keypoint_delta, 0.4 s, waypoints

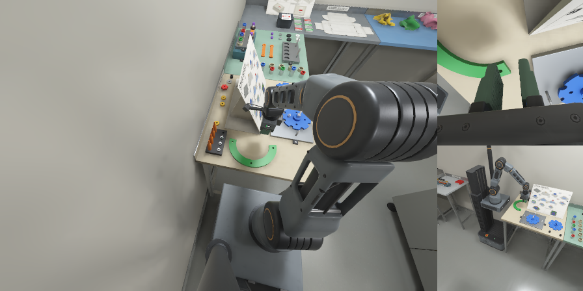R 208 539 396, 6 100 3, 28 -5 96, 24. Base. Head 12 60. Camera 641, 0 87 50, 100 0 0

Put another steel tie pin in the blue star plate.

R403514485499499493498501494 B500500500
